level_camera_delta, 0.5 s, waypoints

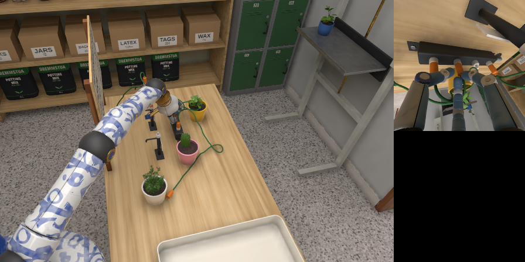R -54 863 949, 24 86 45, -9 -44 89, 10, tips 0 -19 146, 8 9 146, -8 1 144. Base. Camera 953, 3 71 70, 100 -5 0

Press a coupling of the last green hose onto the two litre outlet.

R500499501500500500495t500496500i498501498m499503499 B500500500
